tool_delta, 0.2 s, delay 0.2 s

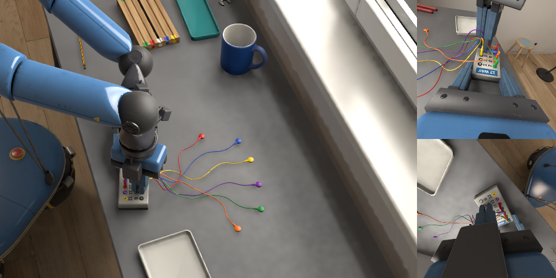R -70 1157 766, 0 100 0, -95 0 30, 5. L -86 1184 833, 4 39 -92, -100 0 -4, 60. Camera 1205, 5 79 61, 100 -6 0

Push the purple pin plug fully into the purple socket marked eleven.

R500499493500500500496 L492501503500497500490
